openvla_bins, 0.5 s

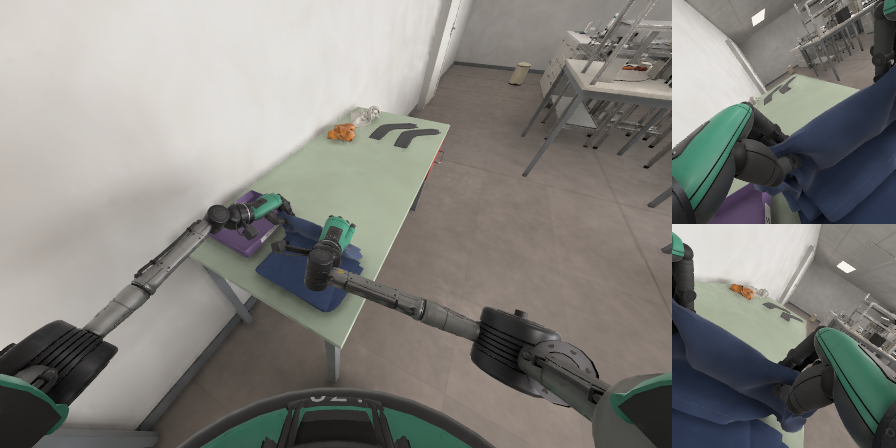R -9 32 651, 3 22 98, 33 -92 20, 3, tips 14 33 124, 22 50 126, 3 52 125, -12 44 120, -27 78 110. L -147 -20 710, 41 38 83, -51 85 -13, 1, tips 22 -35 124, 22 -54 127, 2 -49 124, -11 -44 120, -27 -49 109. Base. Head 0 46. Camera 1459, 0 -69 -73

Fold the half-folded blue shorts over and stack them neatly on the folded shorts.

120 129 106 121 125 131 0 128 128 128 128 128 128 128 128 128 128 128 128 128 128 128 120 128 107 120 125 131 0 128 128 128 128 128 128 128 128 128 128 128 128 128 128 128 128 128 128 128 128
